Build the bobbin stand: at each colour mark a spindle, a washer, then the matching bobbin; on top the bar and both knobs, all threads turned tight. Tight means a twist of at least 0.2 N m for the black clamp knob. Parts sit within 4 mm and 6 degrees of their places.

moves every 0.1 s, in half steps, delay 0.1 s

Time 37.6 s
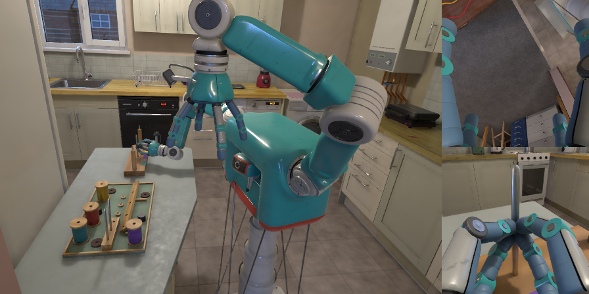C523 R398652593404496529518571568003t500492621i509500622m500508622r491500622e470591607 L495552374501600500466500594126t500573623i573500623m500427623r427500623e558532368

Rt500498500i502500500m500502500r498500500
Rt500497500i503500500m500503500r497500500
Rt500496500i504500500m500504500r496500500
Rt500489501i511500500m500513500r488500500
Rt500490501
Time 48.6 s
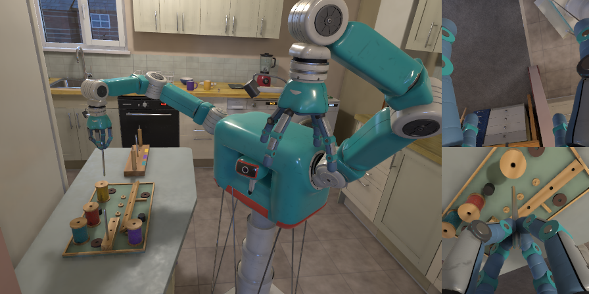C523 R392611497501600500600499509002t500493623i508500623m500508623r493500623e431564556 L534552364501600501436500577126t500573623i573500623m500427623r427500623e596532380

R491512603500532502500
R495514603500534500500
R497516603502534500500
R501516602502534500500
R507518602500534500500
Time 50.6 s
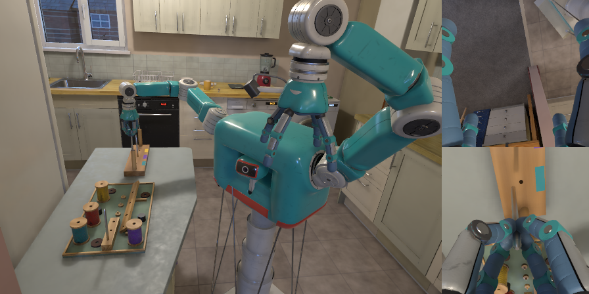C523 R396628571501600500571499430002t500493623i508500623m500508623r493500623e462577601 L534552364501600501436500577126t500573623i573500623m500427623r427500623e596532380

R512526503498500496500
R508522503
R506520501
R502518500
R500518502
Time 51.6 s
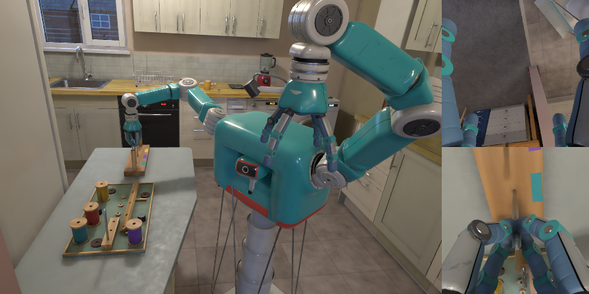C523 R399642572503600499571497430002t500493623i508500623m500508623r493500623e463577602 L534552364501600501436500577126t500573623i573500623m500427623r427500623e596532380

hold
hold
Rt500509495i486499492m501486492r512499493
R500494500t500503499i495500498m500495498r504500498
Rt500499500i501500500m500501500r499500500
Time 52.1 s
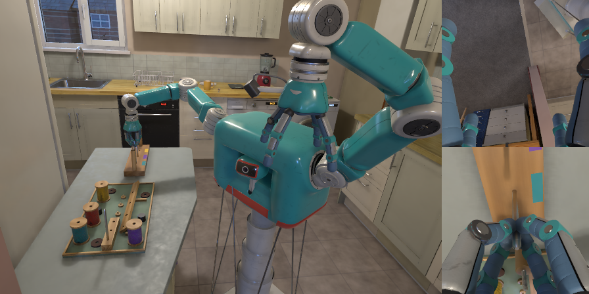C523 R399642572503600499571497430002t500493623i508500623m500508623r493500623e463577601 L534552364501600501436500577126t500573623i573500623m500427623r427500623e596532380

Rt500498500i502500500m500502500r498500500
Rt500497499i503500499m500503499r497500499
Rt500496499i504500499m500504499r496500499
Rt500489500i511500500m500511500r489500500
Rt500488500i512500500m500512500r487500500
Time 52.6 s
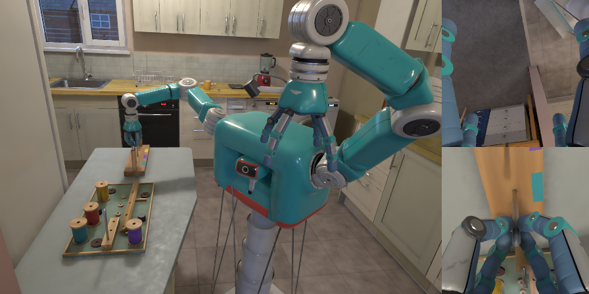C523 R399641572503600499571497430011t500488623i513500623m500512623r489500622e463577601 L534552364501600501436500577126t500573623i573500623m500427623r427500623e596532380

Ri509500500r490500501
hold
hold
R502478502
R502458500r499500500
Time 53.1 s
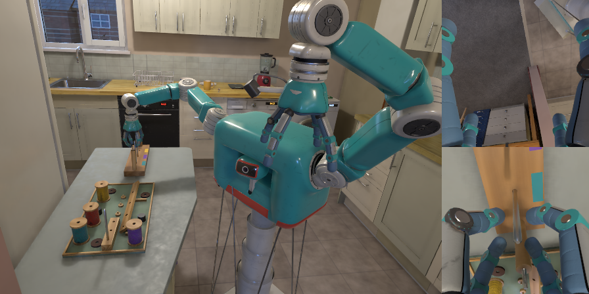C523 R399641572503600499571497430033t500477623i523500623m500523623r478500623e463577601 L534552364501600501436500577126t500573623i573500623m500427623r427500623e596532380

R503442488500502500500
R503436470
R505444437500504500500
R508458409500506500500
R509472395
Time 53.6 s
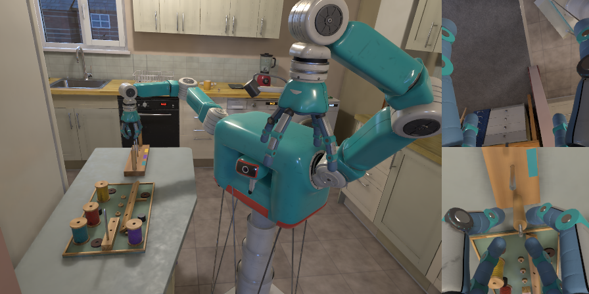C523 R400626562503600499569497428033t500477623i523500623m500523623r477500623e462576600 L534552364501600501436500577126t500573623i573500623m500427623r427500623e596532380

R509484391500504500500
R509490391500506500500
R511494391500506500500
R511498391498504500500
R509498391498504500500
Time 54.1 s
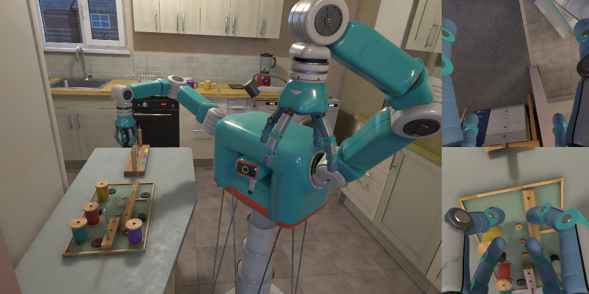C523 R403623532503600500566498425033t500477623i523500623m500523623r477500623e449572590 L534552364501600501436500577126t500573623i573500623m500427623r427500623e596532380

R509500391500506502500e450480434
R511502391500506502500
R511500393498504500500
R511504393498504500500
R509506393500504500500
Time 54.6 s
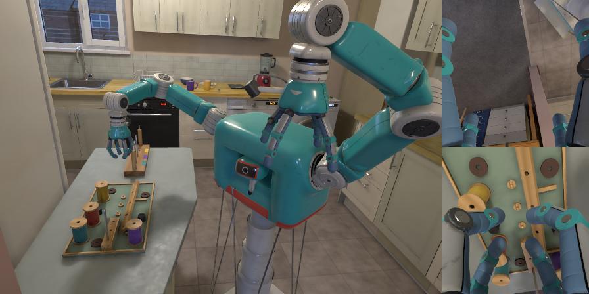C523 R407624502502600500562499422033t500477623i523500623m500523623r477500623e436567571 L534552364501600501436500577126t500573623i573500623m500427623r427500623e596533380

R511506391500506500500
R511508391498506500500e472492406
R511508393498504502500e480492405
R511506395498504502500
R511508393500506500500
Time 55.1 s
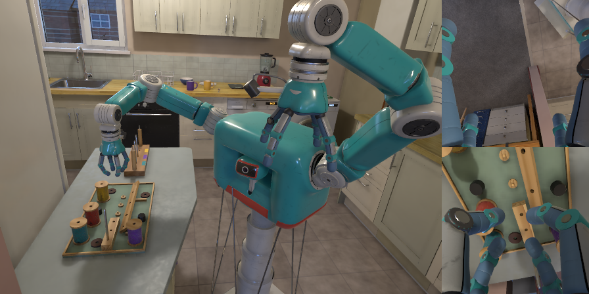C523 R410626472501600500559500419033t500477623i523500623m500523623r477500623e428565544 L534552364501600501436500577126t500573623i573500623m500427623r427500623e596532380

R509510393500506500500
R509510393
R510510399498504502500e512512399
R510510407498504502500
R508506425500504502500
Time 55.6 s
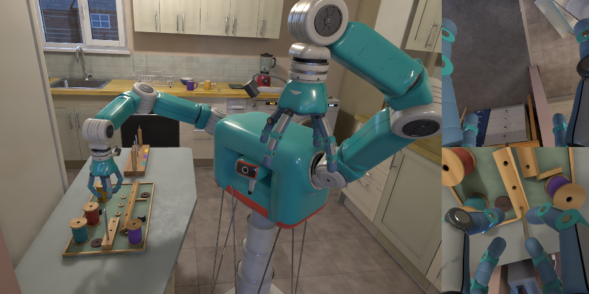C523 R413630443500600500555500416033t500477623i523500623m500523623r477500623e428568516 L534552364501600501436500577126t500573623i573500623m500427623r427500623e596533380

R506506449
R504500476
hold
hold
hold
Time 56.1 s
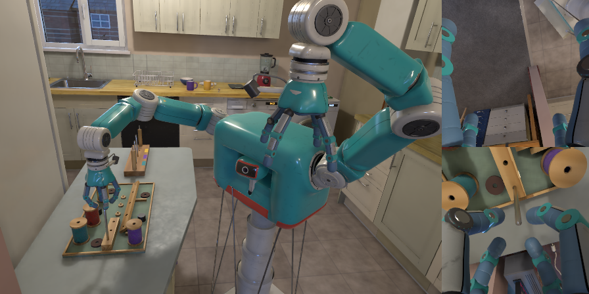C523 R414631433500600501553501415033t500477623i523500623m500523623r477500623e432571503 L534552364501600501436500577126t500573623i573500623m500427623r427500623e596533380

R501510494498502500500
R503522490
R503534492
R502536496
R502532500
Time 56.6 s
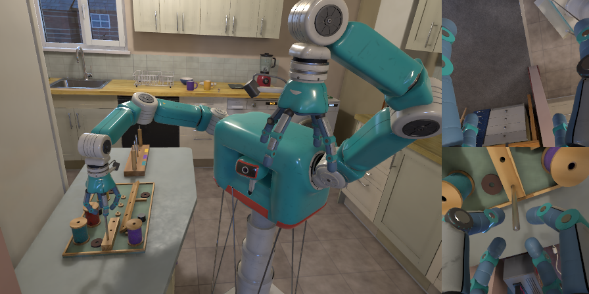C523 R415637431500600500553500415033t500477623i523500623m500523623r477500623e431574502 L534552364501600501436500577126t500573623i573500623m500427623r427500623e596533380

R502524500
R502510500e500504500
R502500502e502494500
hold
hold
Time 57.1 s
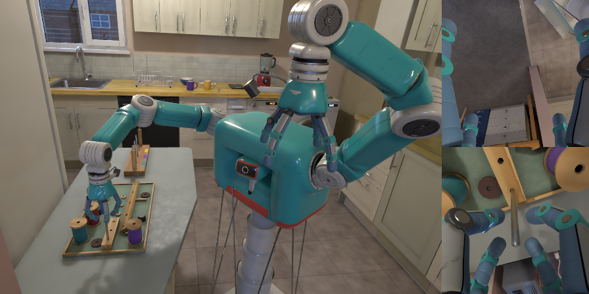C523 R415641431500600500553500415033t500477623i523500623m500523623r477500623e431576501 L534552364501600501436500577126t500573623i573500623m500427623r427500623e596532380

hold
hold
R502496500
hold
hold
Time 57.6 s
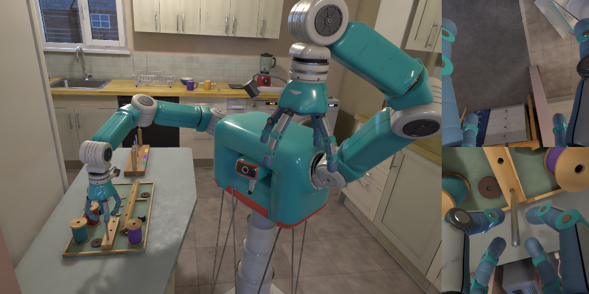C523 R415641431500600500553500415033t500477623i523500623m500523623r477500623e431576501 L534552364501600501436500577126t500573623i573500623m500427623r427500623e596532380

hold
Rt500505500i495500500m500495500r505500500
hold
Rt500505500i495500500m500495500r506500500
Rt500505500i495500500m500495500r506500500
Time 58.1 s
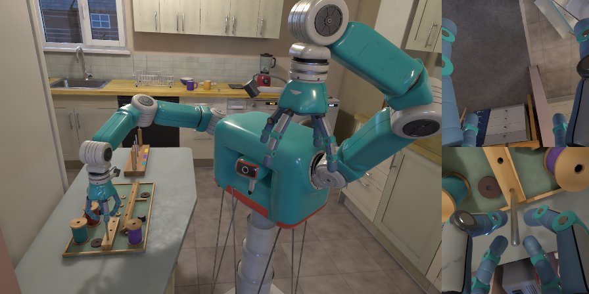C523 R415641431500600500553500415025t500481623i520500623m500520623r480500623e431576501 L534552364501600501436500577126t500573623i573500623m500427623r427500623e596532380

Rt500505500i495500500m500495500r506500500
Rt500505500i495500500m500495500r506500500
Rt500505500i495500500m500495500r506500500
Rt500505500i495500500m500495500r506500500
Rt500505500i495500500m500494500r506500499
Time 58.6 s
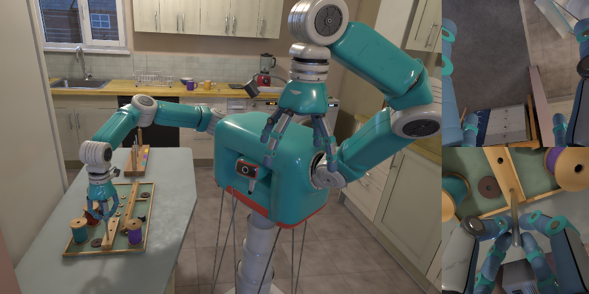C523 R415641431500600500553500415011t500489623i513500623m500513623r488500624e431576501 L534552364501600501436500577126t500573623i573500623m500427623r427500623e596532380

Rt500505500i494500500m500494500r507500499
Rt500500499i498500500m500494500r506500500
Rt500502499i497500499m500497499r503500499
Rt500508496i487500493m500489493r511500493
Rt500515492i478500486m500481487r519500486
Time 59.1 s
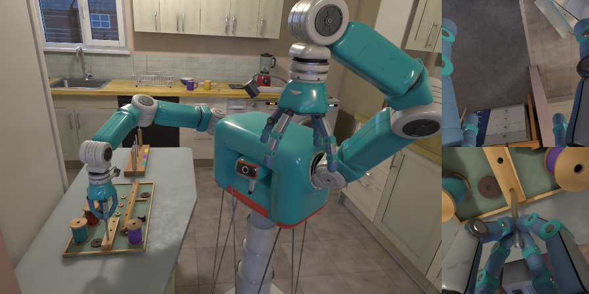C523 R415641431500600500553500415004t500491623i511500624m500509624r493500624e431576501 L534552364501600501436500577126t500573623i573500623m500427623r427500623e596532380

Rt500517489i474500481m500476482r524500482
Rm500477483r522500483
R502488500
R502472500
R502456502
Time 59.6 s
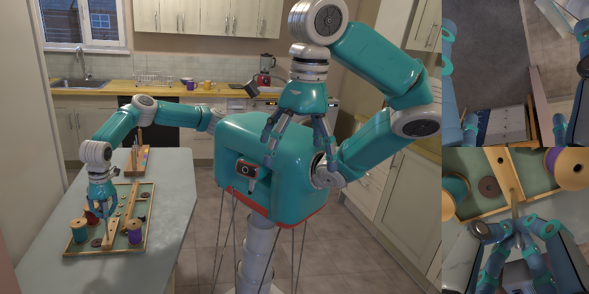C523 R415640431500600500553500415001t500493623i509500624m500507623r495500623e431576501 L534552364501600501436500577126t500573623i573500623m500427623r427500623e596532380

R503444508500502500500
R512444527500506500500
R527448556498510500500
R537458581498512500500e489452587
R540468593500514500500e494456595
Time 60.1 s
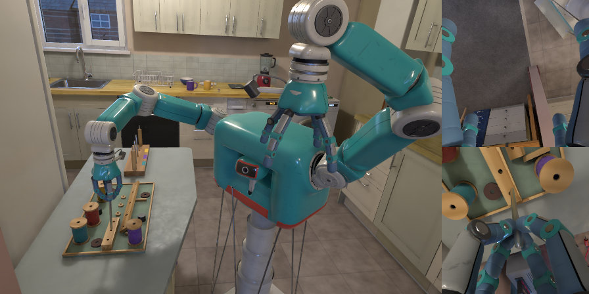C523 R418627439500600499548499412001t500493623i510500624m500507623r495500622e430568509 L534552364501600501436500577126t500573623i573500623m500427623r427500623e596532380

R538476597502516500500e496468597
R533482600502514498500e500478600
R529488602500514498500m501478484r521500485e506484600
R527490604500514500500
R523490604502514500500
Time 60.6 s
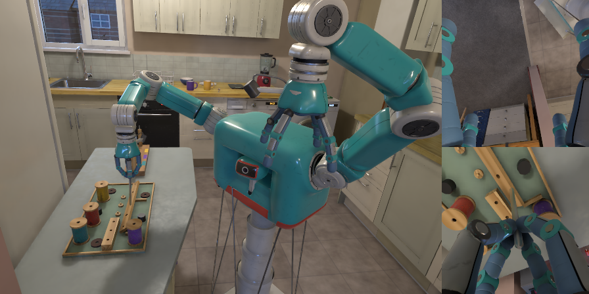C523 R427623466500600499535499406001t500493623i510500624m500507623r495500622e429560536 L534552364501600501436500577126t500573623i573500623m500427623r427500623e596533380

R519492605502514500500m501478484
R515494603500514500500m501478484r521499485
R511496603500514500500m501478484r521499485
R509496606502516500500m502478484r521499485
R505498606502516500500i474499482m502478484r521499485
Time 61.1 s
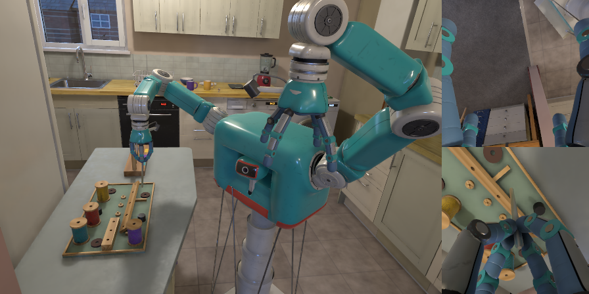C523 R430622495500600499522499402001t500493623i510500624m500507623r495500622e435562565 L534552364501600501436500577126t500573623i573500623m500427623r427500623e596533380

R501498606502514500500m502478484r521499485
R497500605502514500500t501515490i474499481m502478484r521499485
R495500605500514500500t501515490i474499481m502478484r521499485
R493500605500514500500t501515490i474499481m502478484r521499485
R489502605502514500500t501515490i474499481m502478484r521499485e570544562
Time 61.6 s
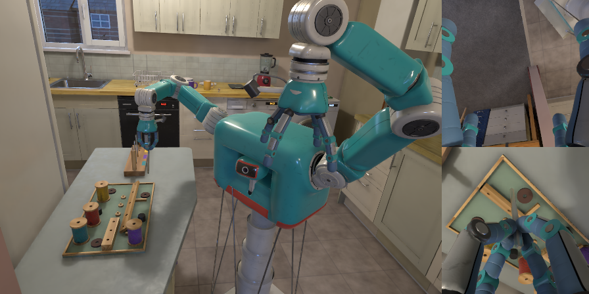C523 R429622524500600499508499400001t500493623i510500624m500507623r495500622e451572591 L534552364501600501436500577126t500573623i573500623m500427623r427500623e596533380

R485502604502514500500t501515490i474499481m502478484r521499485e566542551
R481502604502516500500t501515490i474499481m502478484r521499485e564538541
R477502604502516500500t501515490i474499481m502478484r520499485e559532533
R475502603502514500500t501515490i474499481m502478484r520499485
R472504601502514500500t501515490i474499481m502478484r520499485e548506518
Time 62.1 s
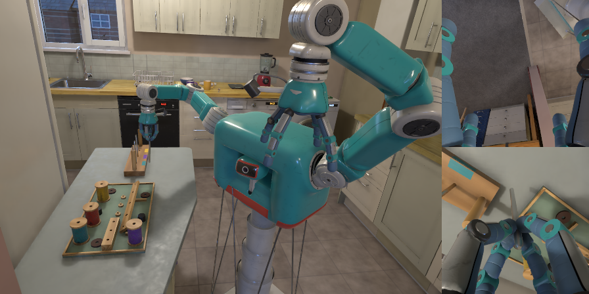C523 R423624553500600499494499400001t500493623i510500624m500507623r495500622e469583605 L534552364501600501436500577126t500573623i573500623m500427623r427500623e596532380

R468504599502514500500t501515490i474499481m502478484r520499485e537496511
R464502599500514500500t501515490i474499481m503478484r520499486e527498508
R460502598500514500500t501515490i474499481m503478484r520499486e516498505
R458506596502514502500t501515490i474499481m503478484r520499486e502498500
R456506594502516500500t501515490i474499481m503478484r520499486e490498497
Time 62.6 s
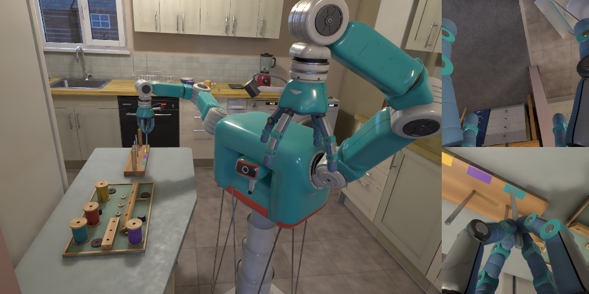C523 R412626579501600499481499402001t500493623i509500623m500507623r495500622e478583609 L534552364501600501436500577126t500573623i573500623m500427623r427500623e596532380

R452504592502516500500t501515490i474499481m503478484r520499486e479496494
R449504587500514502500t501515490i474499481m503478484r520499486
R449506583500512502500t501515490i474499480m503478484r520499486
R454504568502510500500t501515490i474499480m503478484r520499486
R464502549502510500500t501515490i474499480m503478484r520499486
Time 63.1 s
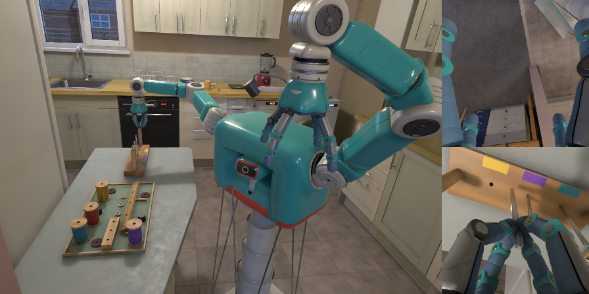C523 R398628603500600499468499405001t500493623i509500623m500507623r495500622e471581606 L534552364501600501436500577126t500573623i573500623m500427623r427500623e596532380

R478500528t501515490i474499481m503478484r520499486
R491498513t501515490i474499481m503478484r520499486
Rt501515490i474499481m503478484r520499486
Rt501515490i474499481m503478484r520499486
Rt501515490i474499480m503478484r520499486
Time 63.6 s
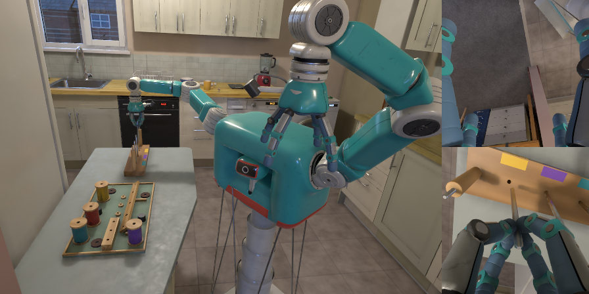C523 R393628608500600500465500406001t500493622i509500623m500507623r495500622e466579603 L534552364501600501436500577126t500573623i573500623m500427623r427500623e596532380

Rt501515490i474499480m503478484r520499486
R502498500t501515490i474499480m503478484r520499486
R500500500t501515490i474499480m503478484r520498486
R500500500t501515490i474499480m503478484r520498486
Rt501515490i474499480m504478484r520498486
Rt501515491i474499481m504478485r520498487
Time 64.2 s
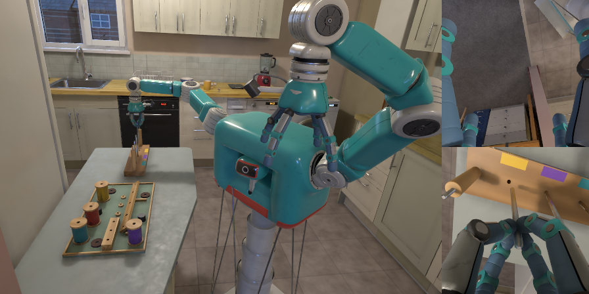C523 R393629608500600500465500406001t500493623i509500623m500507623r495500622e466579603 L534552364501600501436500577126t500573623i573500623m500427623r427500623e596532380

Rt501515491i474499481m504478485r520498487
R500500502t501515490i474499481m504478485r520498487
R499508510496500498500t501515490i474498481m504478485r520498487
R498518518494500497500t501515490i474498481m504478485r520498486
R498520518494500497500t501515490i474498481m504478485r520498486
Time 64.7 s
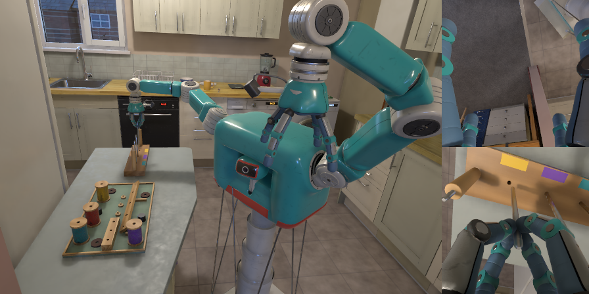C523 R393630610501600498465498406001t500493623i509500623m500507623r494500623e465579603 L534552364501600501436500577126t500573623i573500623m500427623r427500623e596532380

R499520512496500496500t501515490i474498480m504478484r520498486
R501518506t501515490i474498480m504478484r520498486
R502516502t501515490i474498480m504478484r520498486
R502518500t501515490i474498480m504478484r520498486
R500520502t501515490i474498480m504478484r520498486
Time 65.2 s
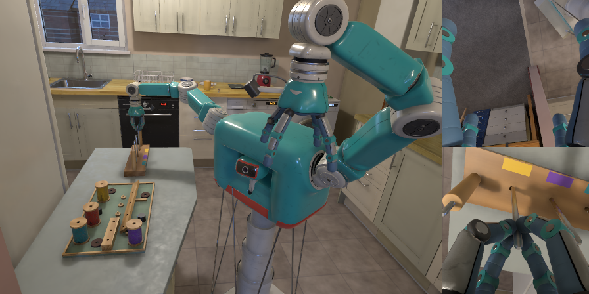C523 R393636612503600495465497406001t500493623i509500623m500507623r494500623e463579602 L534552364501600501436500577126t500573623i573500623m500427623r427500623e596532380

R500522500t501515490i474498480m504478484r520498486
R502528502t501515491i474498481m504478485r519498487
R502528506t500515490i476500484m500477484r522500484
hold
hold
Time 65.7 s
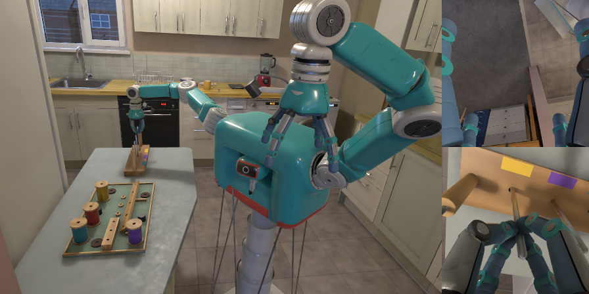C523 R393639611502600495465496406000t500495621i510500622m500509623r496500622e462580602 L535552364501600501436500577126t500573623i573500623m500427623r427500623e596532380

hold
R502500506
R502488506
R500486504496500504500
R500486502495500508500i475500483r520500485
